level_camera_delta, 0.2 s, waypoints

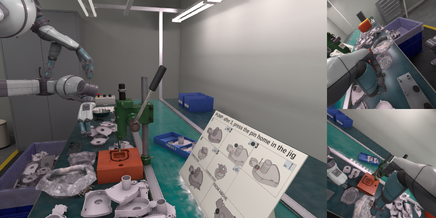R -351 59 801, 0 100 0, 96 0 27, 119, tips 21 -14 152, 30 130 154, 6 130 155. L -382 381 996, 1 100 0, -30 0 95, 8, tips 24 -38 134, 26 -77 135, 9 -55 93. Base. Camera 1231, 0 23 97, 100 -1 0

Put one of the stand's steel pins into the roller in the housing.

R500500500 L479510500499502500499t500502500i500503499m500500499 B501501500
